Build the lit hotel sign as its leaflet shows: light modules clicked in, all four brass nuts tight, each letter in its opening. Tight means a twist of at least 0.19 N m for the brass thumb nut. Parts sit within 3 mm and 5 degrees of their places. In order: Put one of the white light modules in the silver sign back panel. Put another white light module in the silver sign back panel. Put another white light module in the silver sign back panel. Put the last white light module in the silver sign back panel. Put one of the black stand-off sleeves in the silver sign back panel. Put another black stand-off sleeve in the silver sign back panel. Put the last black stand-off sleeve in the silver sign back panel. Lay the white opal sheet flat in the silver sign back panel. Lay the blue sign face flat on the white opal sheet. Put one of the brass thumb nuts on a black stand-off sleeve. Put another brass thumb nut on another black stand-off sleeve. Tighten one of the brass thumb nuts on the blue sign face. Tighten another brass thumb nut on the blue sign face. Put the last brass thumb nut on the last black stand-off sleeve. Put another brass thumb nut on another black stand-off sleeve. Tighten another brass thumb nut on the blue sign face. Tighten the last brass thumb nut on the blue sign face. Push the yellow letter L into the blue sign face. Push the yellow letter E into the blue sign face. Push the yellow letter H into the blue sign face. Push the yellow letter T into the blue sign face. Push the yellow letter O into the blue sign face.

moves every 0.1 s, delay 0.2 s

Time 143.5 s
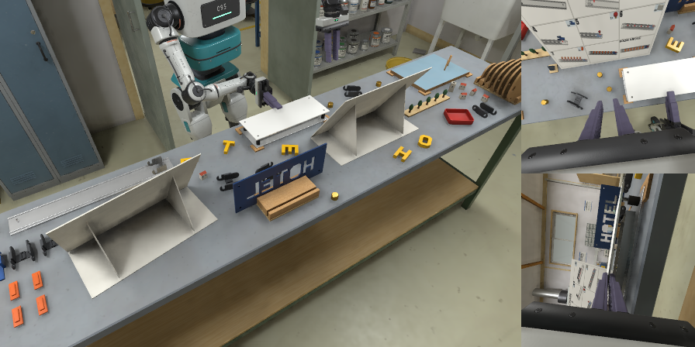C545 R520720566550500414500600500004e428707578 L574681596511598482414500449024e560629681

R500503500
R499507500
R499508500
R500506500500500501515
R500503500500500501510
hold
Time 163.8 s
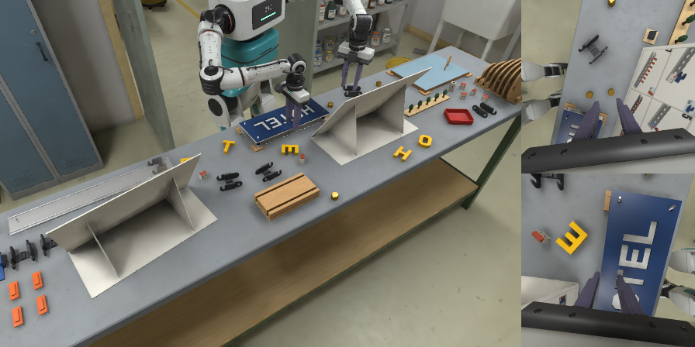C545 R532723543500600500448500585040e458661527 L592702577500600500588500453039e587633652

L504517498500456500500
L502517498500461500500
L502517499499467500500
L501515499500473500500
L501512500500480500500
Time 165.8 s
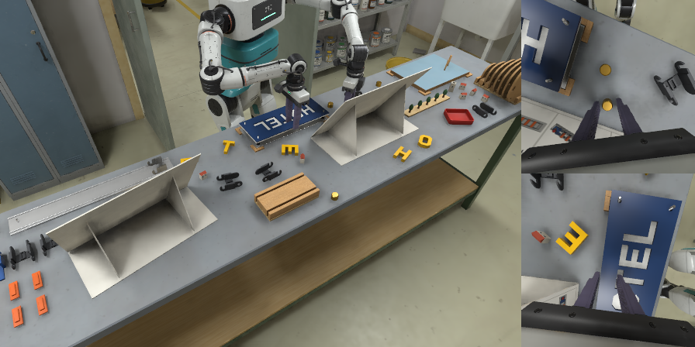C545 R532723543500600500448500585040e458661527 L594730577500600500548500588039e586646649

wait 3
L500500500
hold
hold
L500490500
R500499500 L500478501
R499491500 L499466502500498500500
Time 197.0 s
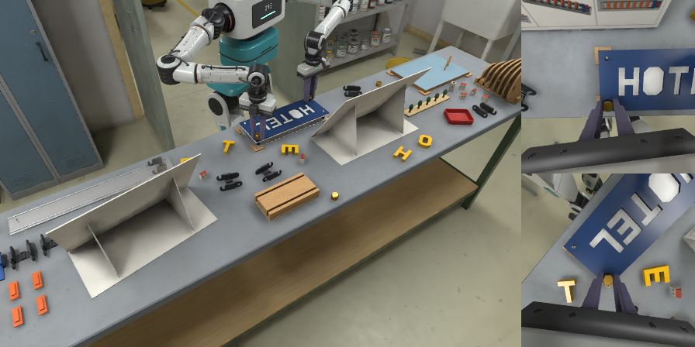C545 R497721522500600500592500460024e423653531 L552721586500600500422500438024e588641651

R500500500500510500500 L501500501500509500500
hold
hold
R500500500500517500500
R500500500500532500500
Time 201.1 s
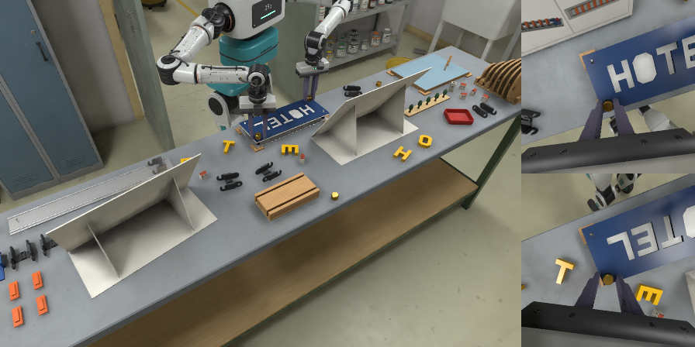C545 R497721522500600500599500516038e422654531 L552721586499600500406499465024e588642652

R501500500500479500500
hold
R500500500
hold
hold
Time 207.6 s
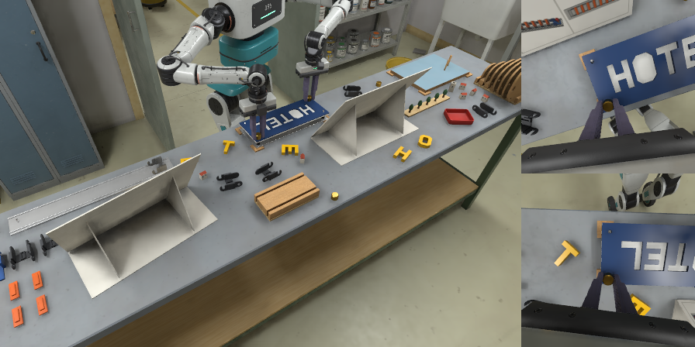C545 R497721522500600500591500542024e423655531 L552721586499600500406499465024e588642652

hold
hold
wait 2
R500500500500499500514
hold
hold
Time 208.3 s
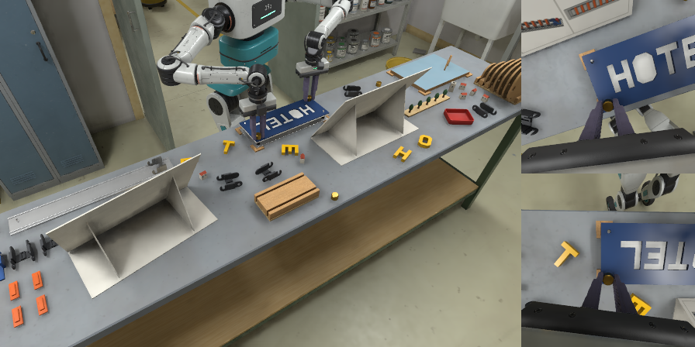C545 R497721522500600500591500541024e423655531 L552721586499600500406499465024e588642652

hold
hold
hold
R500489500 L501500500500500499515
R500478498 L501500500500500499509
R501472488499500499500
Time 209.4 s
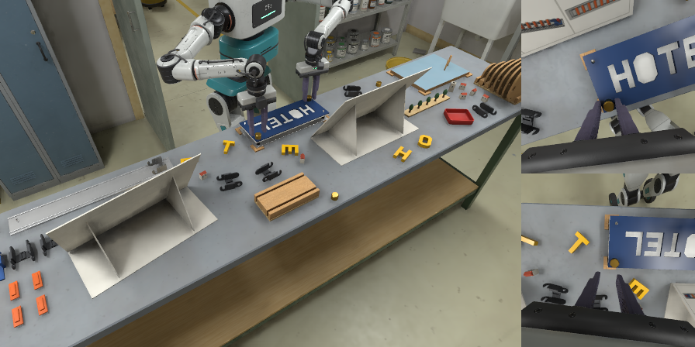C545 R497709511501600497590500543038e424652531 L553721586500600500406500465033e588642652

R499499436493497497500 L509475504500486500500
R500500437493497497500 L516476507500474500500
R500501443493498497500 L526482511501464500500
R500501451494499498500 L532488513501457501500
R499501461495499499500e517496496 L533492514500454500500
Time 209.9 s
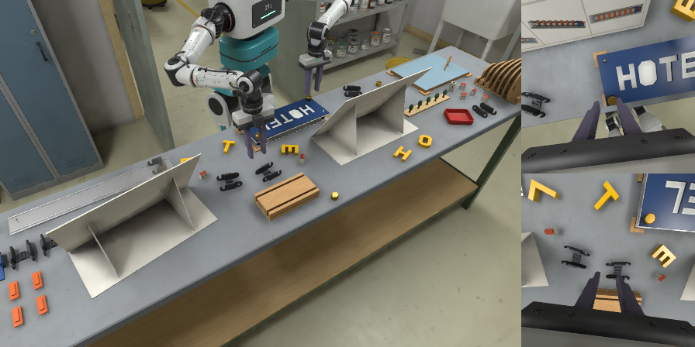C545 R497707477507599488588499547038e432654528 L556711588500600499416500446039e590636655

R500501471e515495497 L532495514500453500500
R500500483e510499499 L530498514500453500500
L530499513500453500500
L529499512500453500500
L529499512500453500500
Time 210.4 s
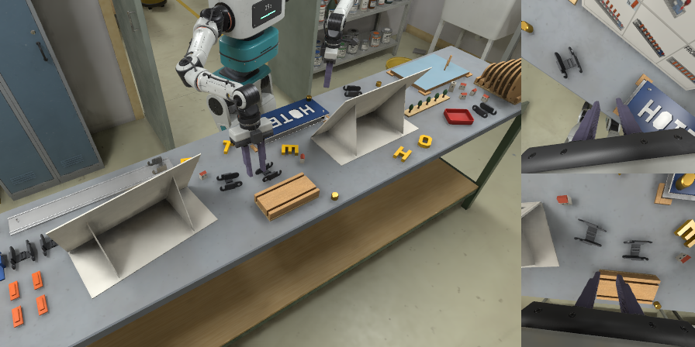C545 R497707459510598483587500549038e441653526 L573707595500600500485500401039e596633667

L529500512500453500500e505495517
L529500512501453500500e504495516
L529500512501453500500e503496514
L530501513500453500500
L532501514500453499500
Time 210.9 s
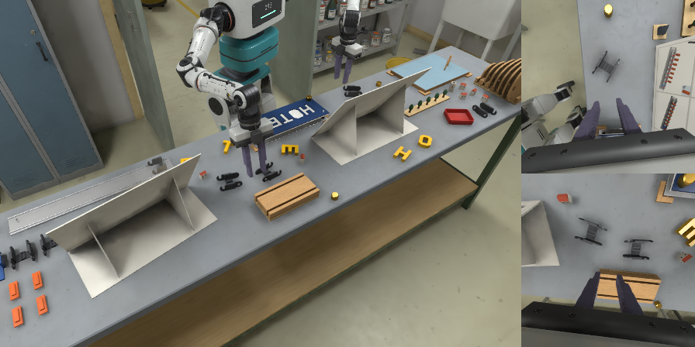C545 R497707458510598482587500549038e441653526 L589707602500600500567500426039e599632676

L533501515500454499500
L532501513500459500500
L529501512500465500500
L524501511500473500500
L519500509500481500500
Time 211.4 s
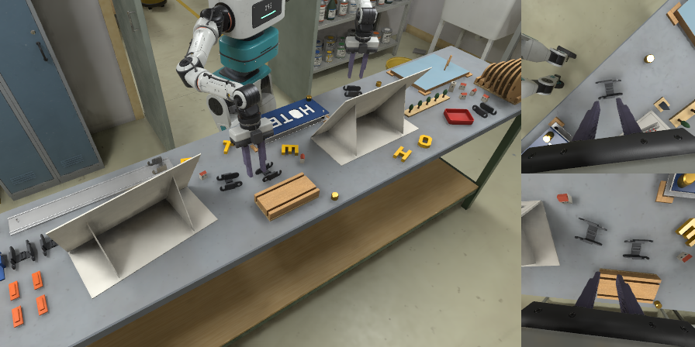C545 R497707458510598482587500549038e441653526 L606707609500600500600500503039e601632684

L510500505500490499500
L503500501
hold
hold
B501500501
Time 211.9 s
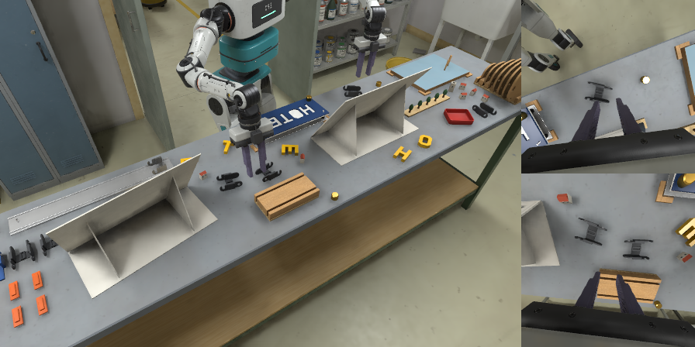C545 R496707458510598482587500548038e441653526 L615708613500600500594500533039e602632687

B508500511
B521501528
R503501500 L502502500 B535501545
R505502500 L504503501 B542502555
R503501500 B543502555
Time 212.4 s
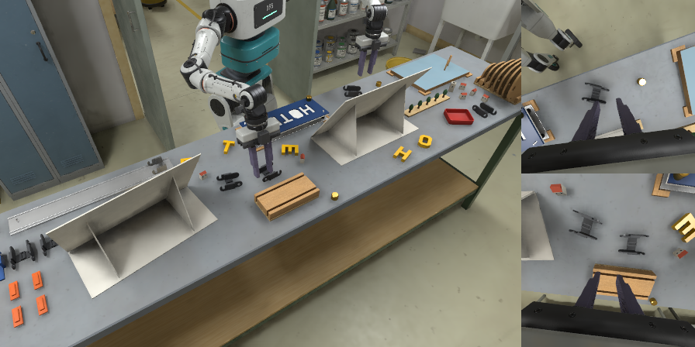C545 R506707457511598482586500552038e449653523 L619707616501600500593499536039e603632689

L499499501500500501500 B536502547
B524501531
L498499499 B509500513
R496499499
hold
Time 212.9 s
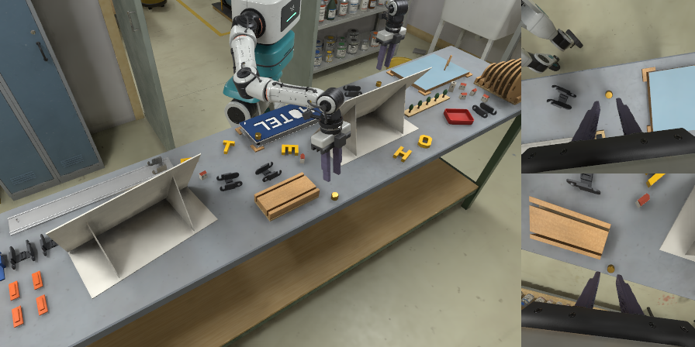C545 R560707455513598485575501566038e491653509 L642708631500600500585501552039e613632700

R499500500500500499500
hold
hold
hold
R500500500 L500509500
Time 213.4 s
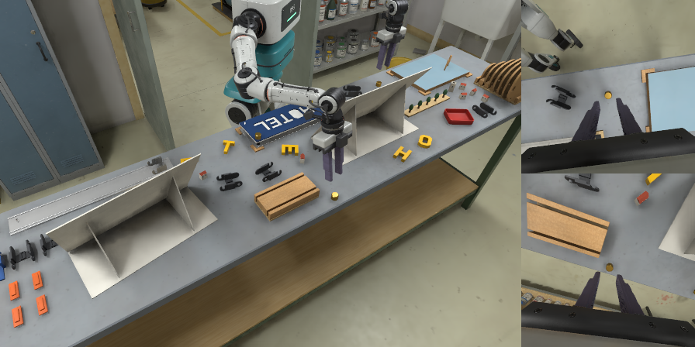C545 R560707455514598484575500566038e490653509 L641708631500600500585500552039e612632700

L500519500
L500527500
L501530499
L500532499
L500530499
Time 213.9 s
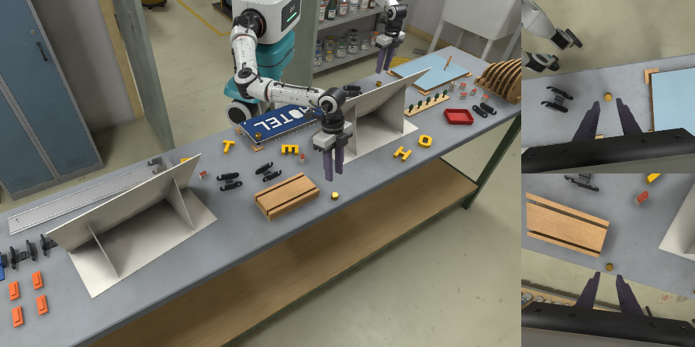C545 R560707454514598484575500566038e491653509 L641715631500600500585500552039e613635700

L500525500
L500518500
L500510500
hold
L500501500
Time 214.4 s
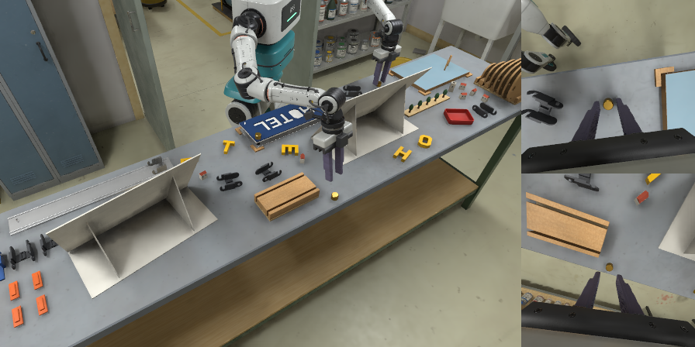C545 R560707454514598484575500566038e491653509 L641729631500600500585500552039e614642698

L500500500500500500474
hold
L500500500
hold
hold
hold
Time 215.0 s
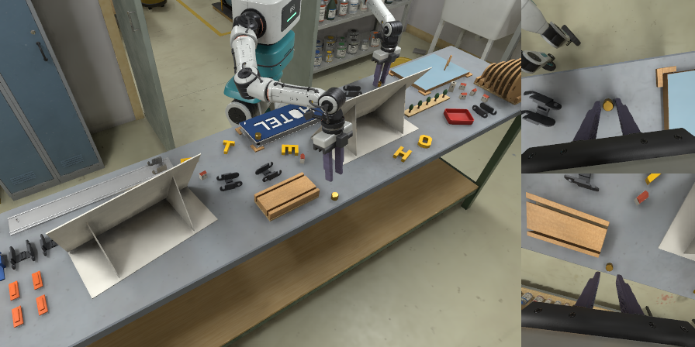C545 R560707454514598484575500566038e491653509 L641730631500600500585500552026e614643698

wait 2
R501509499
R503519498
R505527498
R506531499
R506533498
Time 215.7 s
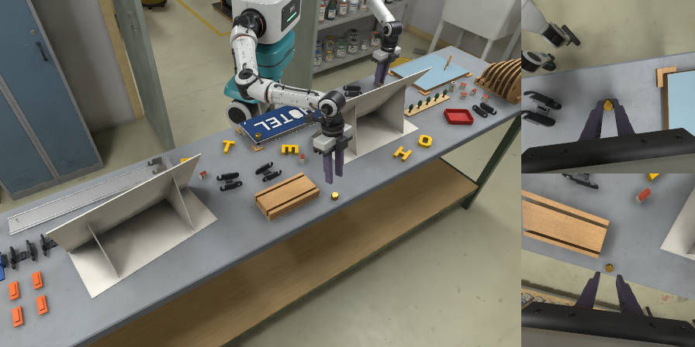C545 R560711454514598485575500566038e491655509 L641730631500600500585500552024e614643698

R505531496
R504525496
R502518497
R502510498
hold
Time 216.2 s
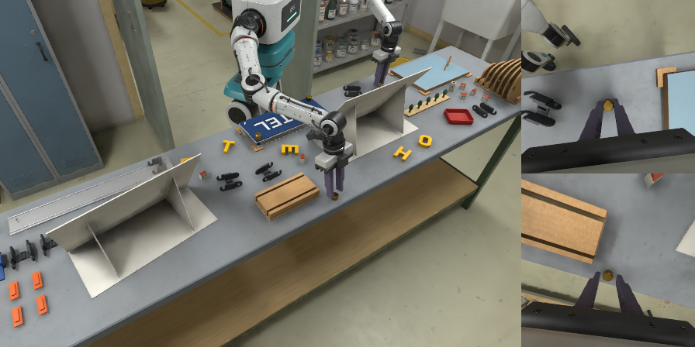C545 R563727452513598485575500566038e496661511 L641730631500600500585500552024e614643698

hold
R500500500500500500475
hold
hold
hold
hold
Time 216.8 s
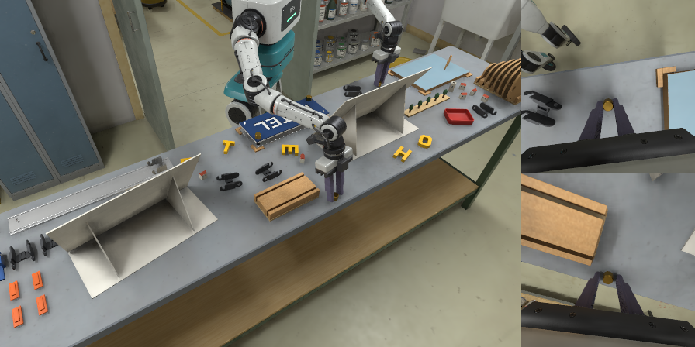C545 R563730452514598485575500566038e497661511 L641730631500600500585500552024e614643698

hold
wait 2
R498490502 L500490500
R497478504 L500478500500499500500
R495466506500497500500 L499466501500496500500
R494461510499492502500 L496461504500490500500
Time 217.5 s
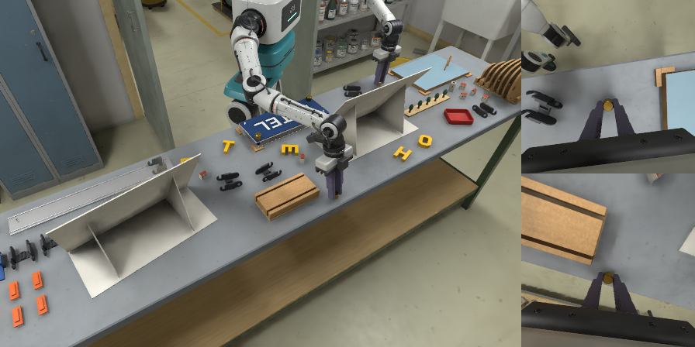C545 R563727453514598484575500566024e496661511 L641727631500600500585500552024e614642698

R492463523498482505500 L487466511501477500500e496478516
R490469536497472507500e476486496 L477474519501464500500
R488476543497466508500 L471483524500457500500
R488482545498464508500 L470489524500454501500
R489486546498462509500 L471494523500454501500
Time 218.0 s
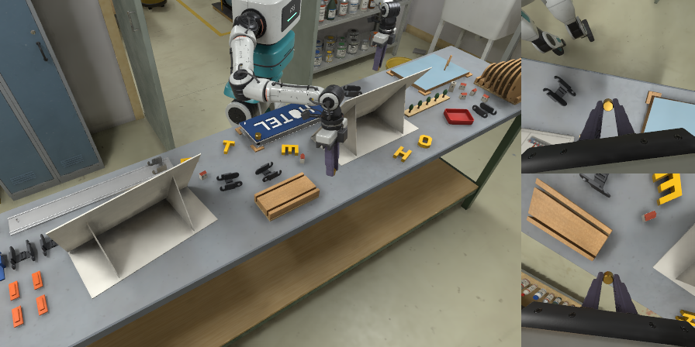C545 R559709464511598484550509586024e486655509 L634710636501600500557499582024e612632706

R489489546499460510500 L472496523500454501500
R490490546499459510500 L472497523500453501500
R491490545499458509500 L473498523501453501500e490494524
R491492544499457509500 L472499524501454501500e489495523
R492493544500457510500 L471499524500455501500e488500524
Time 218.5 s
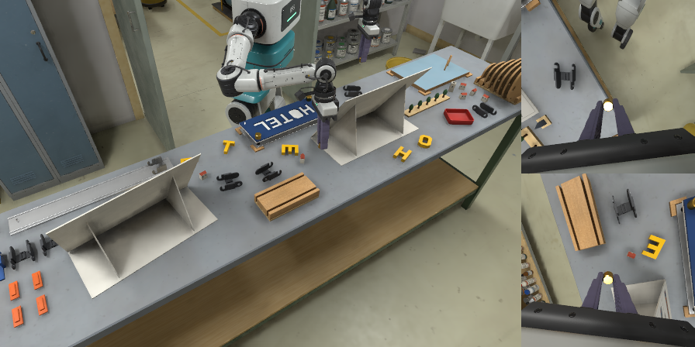C545 R553702489506599485477516596024e476651509 L619707649501600499473501596024e607629722

R493493545501457510500 L472500523500460501500e488502522
R495494545501456510500 L475500521501466501500e489501520
R496495544501456510500 L479500517501474501500e490501518
R497495543502456509500 L484500513500482501500
R499496543503456509500e519498499 L491500508500491501500
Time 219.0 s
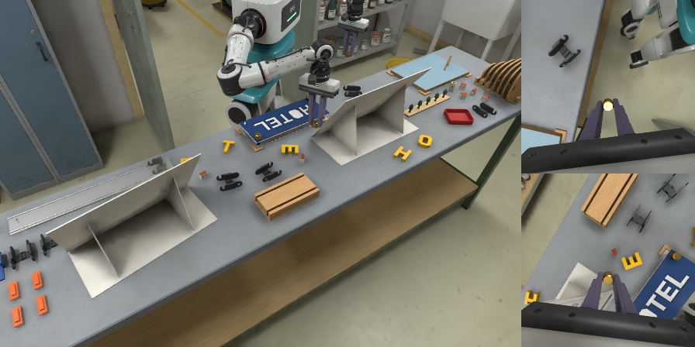C545 R549698513500599486413506548024e477650509 L604707661500600500415500553024e601629735

R501496544503456509500e523489499
R504497544504456509500e526481499 L500500500
R507498543504457508500e529478502 Le500501501
R511499542505457508500e535477505
R516500541505457508500e539479507
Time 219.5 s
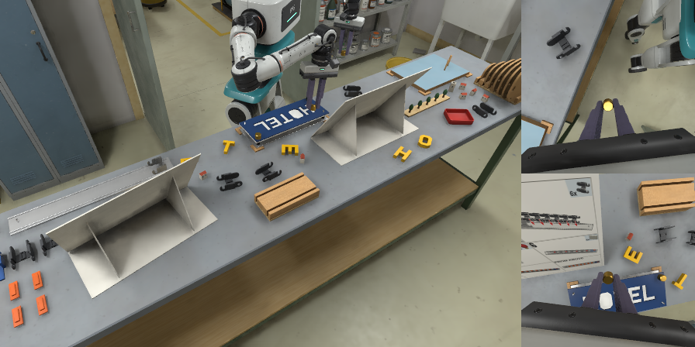C545 R550696537493599488406490467024e489646508 L601707664499600500410500543024e598629738

R522503538506458508500e544487511
R528505535506459507500e546491515
R532507531506460506500e544491518
R535509529507461506500e545497522
R536512529507462506500e542504523
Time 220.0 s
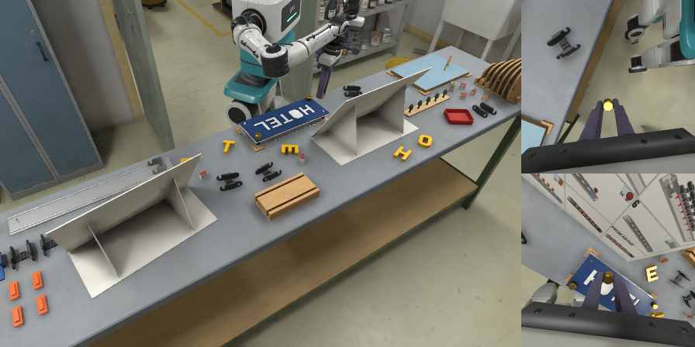C545 R561697557487599489461485409024e512637513 L601707664500600500410500543024e598629738

R535514530507464505500
R528514530506469504500
R521513530505475503500
R513511526504481502500
R507508521503486502500
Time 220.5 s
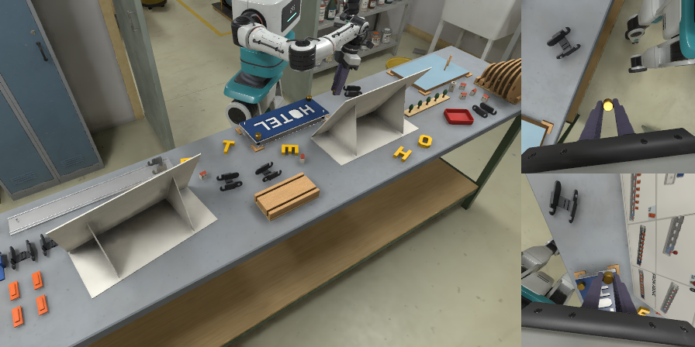C545 R578704574482598491525496403024e534639527 L601707664500600500410500543024e598630738

R503504512502493501500
R501502504501498500500
hold
hold
hold
